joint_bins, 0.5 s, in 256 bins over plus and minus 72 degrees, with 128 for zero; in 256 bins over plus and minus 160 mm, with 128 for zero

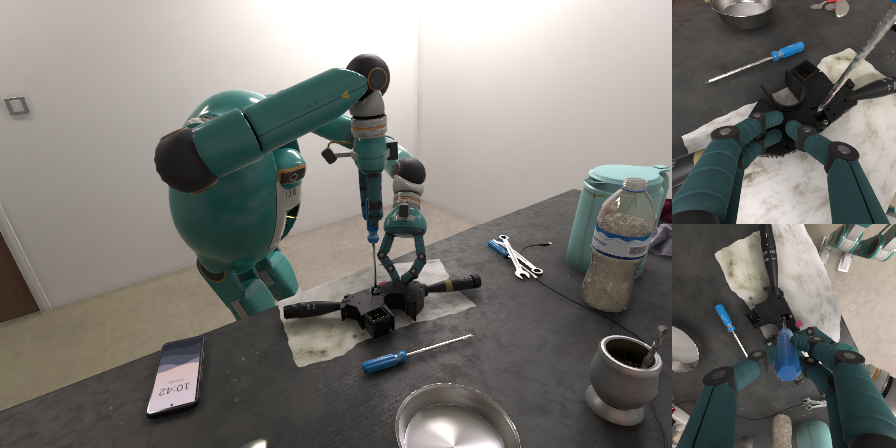R joints 82 84 -44 103 100 -105 -65, 449 -349 208, 0 0 -100, -28 96 0, 8, tips 0 -14 144, 12 14 146, -12 9 145. L joints 94 0 -65 48 -85 48 -125, 494 -314 58, 1 -72 -69, -100 -1 0, 2, tips 0 10 145, 12 -9 146, -12 -9 147. Torso joints 456. Camera 582 -973 493, -28 86 -42, 96 28 -8

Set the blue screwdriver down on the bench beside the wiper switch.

124 126 134 128 126 126 45 0 128 128 128 128 128 128 128 129 129 128 128 128 128 128 128 128 9 128 128 128 128 128 128 128 128 128 128
